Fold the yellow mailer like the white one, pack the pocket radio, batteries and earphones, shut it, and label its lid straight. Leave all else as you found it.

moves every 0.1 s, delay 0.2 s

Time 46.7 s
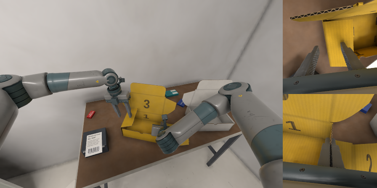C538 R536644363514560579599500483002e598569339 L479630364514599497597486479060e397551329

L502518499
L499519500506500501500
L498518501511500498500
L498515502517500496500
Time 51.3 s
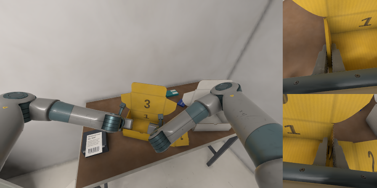C538 R535644364523559577596500471014e591571341 L480646369514577563598500478010e389569324

R501499499490500503500e506471502
R501496500485501504500
R501494499481501506500
R501492499478501507500
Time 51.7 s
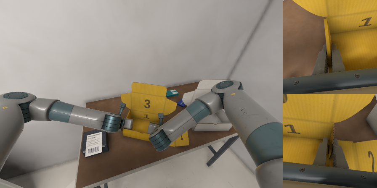C538 R535644364522566572596500471014e592564341 L480646369515577563597500478010e389569324

R501491498477501507500e533480488
R500489497477500507500
R499487495477499507500
R498482493478498507500
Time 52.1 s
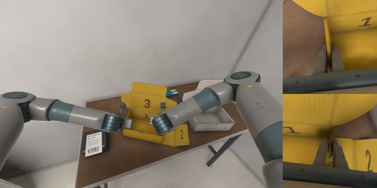C538 R536642364518583553595499470014e602556338 L480646369515577563598500478010e389569324

R498479491478497507500
R498476489478496506500
R496476489478495507500
R488476492479495508500
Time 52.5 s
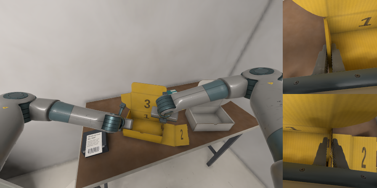C538 R535637362511593534596499472014e610550334 L480646369515577563598500478010e389570324

R475479497482496509500
R457484505488497510500
R443490511494499510500
R434495516499500510500e460507519
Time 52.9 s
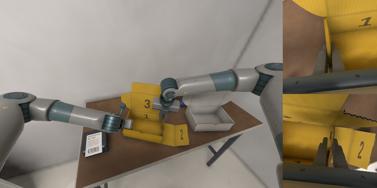C538 R529629360499599511597503477014e610546334 L480646369514577563598500478010e389570324

R431497517501500510500e456508519
R431498518502500510500e456508517
R432498518502500510500
R432497518503500511500
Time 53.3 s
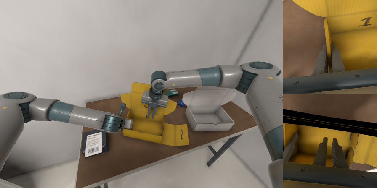C538 R508628366489599510597513478014e597548340 L480646369514577563598500478010e389569324

R436497517503500510500
R447498514502500509500
R461498510
R478498505501501504500
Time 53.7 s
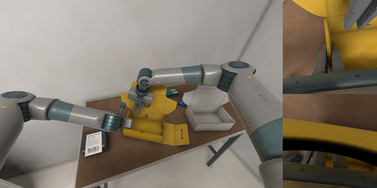C538 R487627372478597512595524478014e584551344 L480645369514577563598500478010e389569324

hold
hold
hold
hold
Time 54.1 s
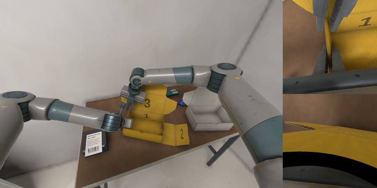C538 R481626373475596513594527477014e580552345 L480645369514577563598500478010e389569324

R501500499
hold
R502500499
R502500499
hold
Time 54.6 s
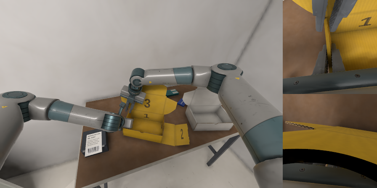C538 R481626374475596513593527477014e580552345 L480645369515577563598500478010e389569324

hold
hold
R501501499500499500486
R501504500
R501508500
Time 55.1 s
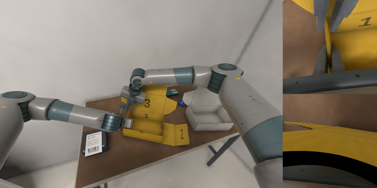C538 R482627374475596513594527478009e581552345 L480645369514577563598500478010e389569324

R501511499
R501514499
R501515499
R501516499
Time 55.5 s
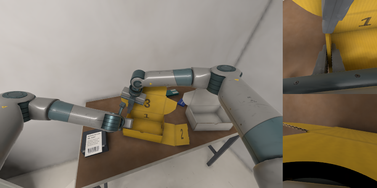C538 R482630374475596513594527478000e581554345 L480645369515577563598500478010e389569324

R501518498
R502521499
R502525499 L501499500500500500500
R502527499 L501499500
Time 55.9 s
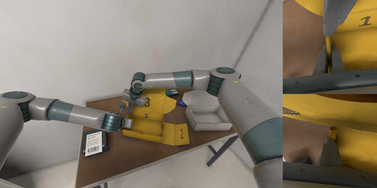C538 R481632375473595513593529478000e581556346 L480645369514576563598500478010e389569325

R502529499
hold
R502527499
R502519499
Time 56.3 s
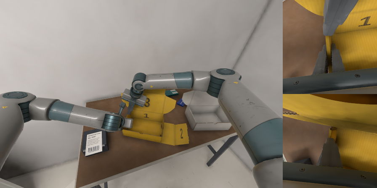C537 R481632376472595513593530479000e581557346 L479645370514576563598500478010e389569326

R502510499
R501502499
R502494499
R507485497
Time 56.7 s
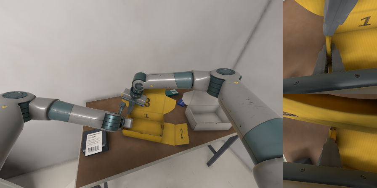C538 R482632374473596512593529478000e582556345 L480645370514577563598500478009e389569325

R515477494
R533476487500500498500
R551482482499500497500
R565490478497500497500e556490483
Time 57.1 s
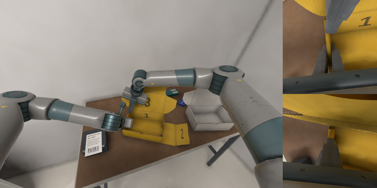C538 R486626372475596513594527478000e585552344 L480645369514577563598500478009e389568324

R571493477497500497500e560493479
R572494477496499497500e562494475
R572494477496499497500e560496472
R571495476496499497500e558495469
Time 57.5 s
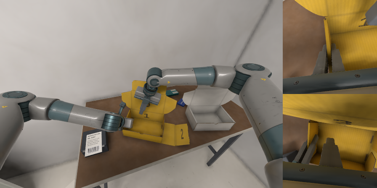C538 R507624366478597510594524478000e603550337 L480645369514577563598500478009e389569324

R571495476497500497500
R571496476497500497500
R571497476
R569501476498499501500
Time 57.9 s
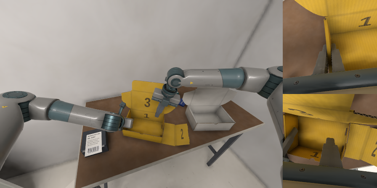C538 R533622358481598507595520477000e623548326 L480645369514577563598500478009e389569324

R568505476499499504500
R567511477500499508500e562514432
R566514477502500510500e558515426
R564515477502500511500
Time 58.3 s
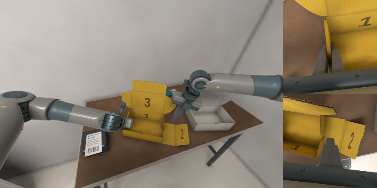C538 R552623351477597506595524478000e643551308 L480645369514577563598500478009e389569324

R562517477503500511500
R551523481502500510500
R538529486502500508500
R517533492501500505500
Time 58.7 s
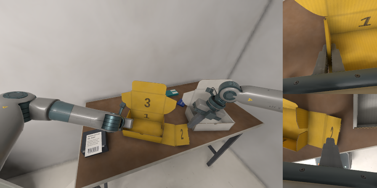C538 R572630344465593508591536479000e658556282 L480645369514577563598500478009e389569324

R502531497
R495522500
R495511500
hold
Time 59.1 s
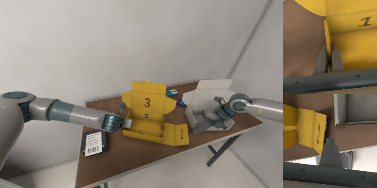C538 R576641343460591509589541479000e660559277 L480646369514577563598500478009e389569324

hold
hold
hold
hold
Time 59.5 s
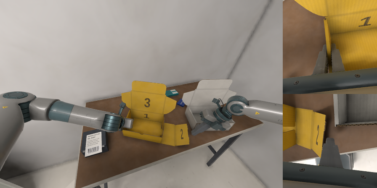C538 R575641343460591509589541479000e660560277 L480645369514577563598500478009e389569324

hold
R497498499
hold
hold
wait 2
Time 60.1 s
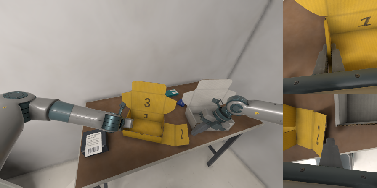C538 R575641343460591509589541479000e660560278 L480646369514577563598500478009e389569324

hold
R497498500
R489493503500500498500
R478486507499500495500
R464477512499500492500e478492548
R453471516498500490500e468486563
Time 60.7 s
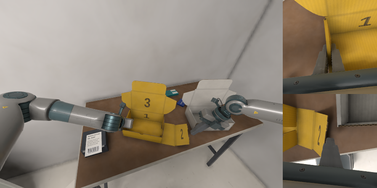C538 R571639344463592508590538479000e659560281 L479645369514577563598500478009e388569324

R447467518498500489500
R444466518497500488500
R442468518498500489500
R440473518499500491500
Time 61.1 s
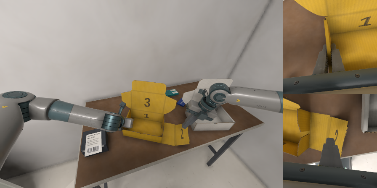C538 R557629349473596506594528478000e648554301 L480645369514577563598500478009e389569324

R437480519500500494500e440484559
R434489519501500497500e438487553
R432496520502500500500
R431502520
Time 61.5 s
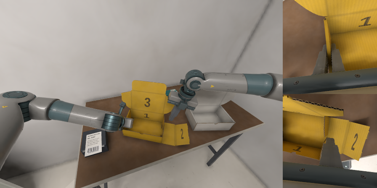C538 R535622357481598505596519478000e629548322 L480645369514577563598500478009e389569324

R431504520503501503500
R430505520503501503500
R430505520504501504500
R430505520504500503500e440505526
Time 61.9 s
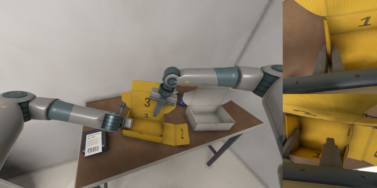C538 R516623363480598507595521478000e610549334 L480645369514577563598500478009e389569324

R431505520504500503500
R434505519504500503500
R443504516503501503500
R456503513
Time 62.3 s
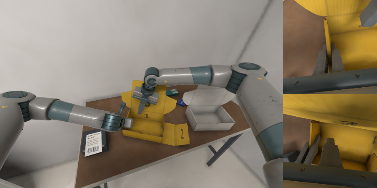C538 R493625370477597511595525479000e591550342 L480645369514577563598500478009e389568324

R473501508502501502500
hold
R496499500
hold
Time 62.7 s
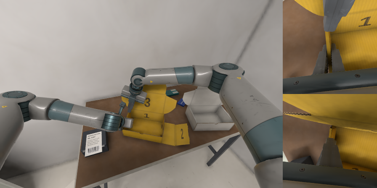C538 R482626373476596513594527478000e581552345 L480645369514577563598500478009e389568324

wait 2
R501499499
R502499499
R503499499
hold
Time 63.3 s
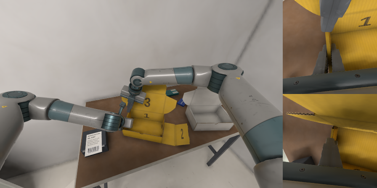C538 R482626373475596513594527478000e581552345 L480645369514577563598500478009e389568324

hold
hold
hold
R499503499
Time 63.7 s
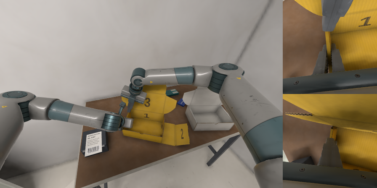C538 R482626373475596513594527478000e581552345 L480645369514577563598500478009e389568324

R498507498
R498511498
R499513498
R501514499
R501514499
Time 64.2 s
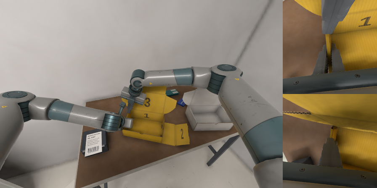C538 R482630373475596513594527478000e580554345 L480645369514577563598500478009e389568324

R501515499
R502517499
R502522499
R502526499
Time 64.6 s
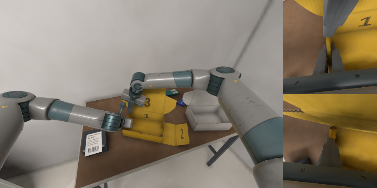C538 R481631374474596514593528478000e581556345 L480645369514576563598500478009e389569325

R502528499
R502529499
R502530499
hold
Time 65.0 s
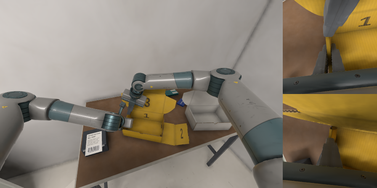C537 R481632375472595514593530478000e581557346 L479645370514576563598500478009e389569326

hold
hold
hold
hold
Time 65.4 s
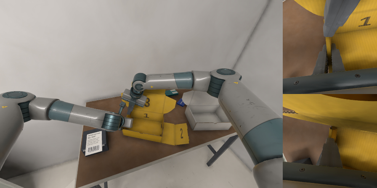C537 R481632375472595513593531478000e581557346 L479645371514576563598500478009e389569326

hold
hold
hold
hold
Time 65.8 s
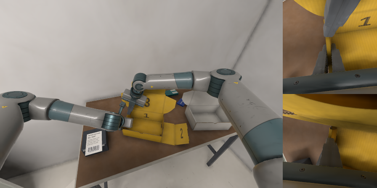C537 R481632375472595513593531478000e581557346 L479645371514576563598500478010e389569326

R501529499
hold
R500530499
hold
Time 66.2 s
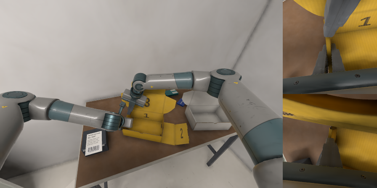C537 R481632375472595513593530478000e581557346 L479645371514576563598500478010e389569326

R500531499
hold
hold
hold
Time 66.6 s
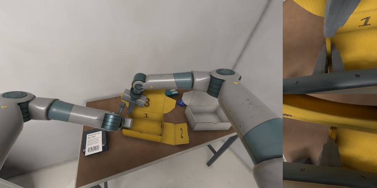C537 R481632375472595513593530478000e581557347 L479645371514576563598500478010e388569326

hold
R500531499
hold
R500530499
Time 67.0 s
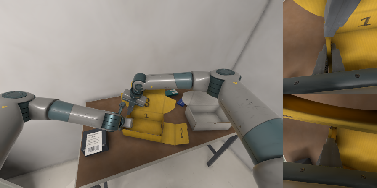C537 R481632375472595513593530478000e581557347 L479645371514576563598500478010e388569326

R501523499500500497500
R501515499
R500506499
R500498499
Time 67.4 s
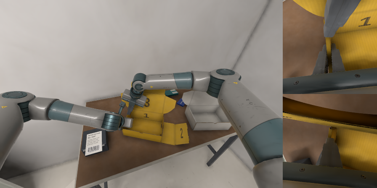C537 R481632375472595513593530478000e581557346 L479644370514576563598500478010e389569326

R499489499
R499481499
R499480498501499499500
hold
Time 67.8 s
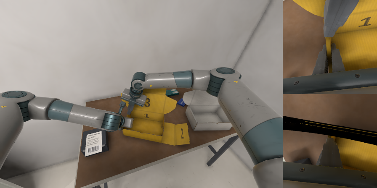C538 R481629373474596513594528478000e581555344 L480644369515577562598499478010e389568324

hold
hold
R501500499
L500500499
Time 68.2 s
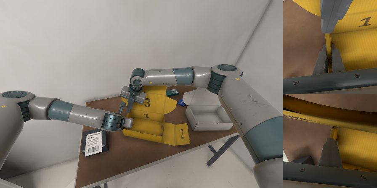C538 R481627373475596513594527479000e581553345 L480644369514577563598500478010e389568324

R506497497 L500500499500500500507
R514493496e510494498
R529490492499501499500
R545491487498500498500
R559493482497500498500
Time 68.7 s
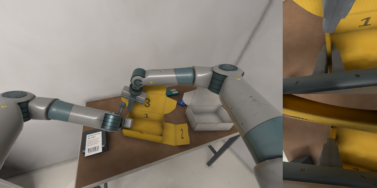C538 R485626372475596513594527479000e584552344 L480645369514577562598500478009e389569324

R566495479497500498500
R568495478497500497500
R568495478497500497500
R567495478497499497500e553494473
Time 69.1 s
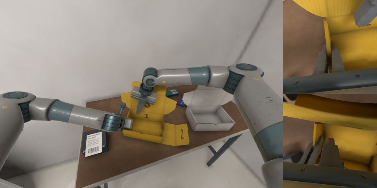C538 R504624367477597510594525478000e601550338 L480645369514577563598500478009e389569324

R568496478497499497500
R568497477497499497500
R568497477497500497500
R566499478497500499500
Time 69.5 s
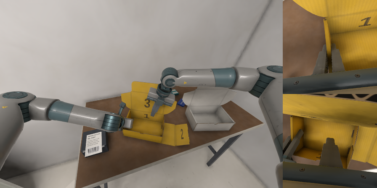C538 R526623360480598507595521478000e620548328 L480645369515577563598500478009e389569324

R565502478498500501500
R564507478500499504500e556510445
R563511478501499507500e556512437
R562513479502500509500e555513430
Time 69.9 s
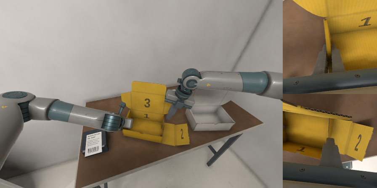C538 R545623354480598505595521478000e638550313 L480645369515577563598500478009e389569324

R561515479502500511500
R559516479502500511500
R555520480502500511500
R541525484502500509500
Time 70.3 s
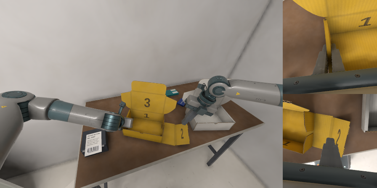C538 R567627346468594507592533479000e655554289 L480645369514577562598500478009e389569324

R520532492
R500537498
R488539502
R484537502
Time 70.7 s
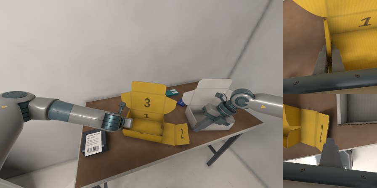C538 R577637343460591509589541480000e660558277 L479645369514577563598500478009e388569325

R485533501
R485522501e493506517
R484508502e492503517
R483493503e494496515
